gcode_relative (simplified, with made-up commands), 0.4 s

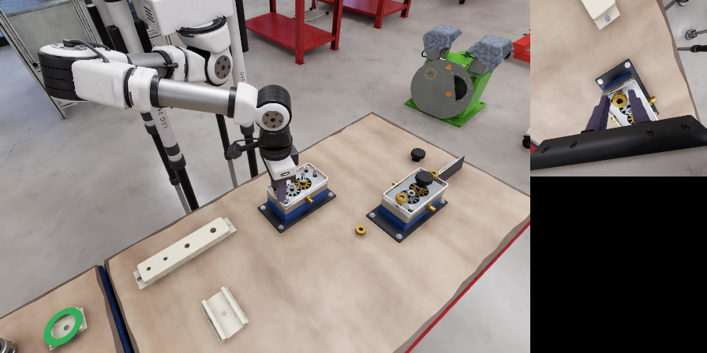R 608 -43 99, -1 1 -100, -95 31 1, 34. Base. Camera 988 -297 615, -60 35 -72, 57 82 -7

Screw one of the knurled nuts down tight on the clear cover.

G91 G1 X-0.6 Y0.9 Z-0.3 A0.1 B-0.1 C16.4 S33.7
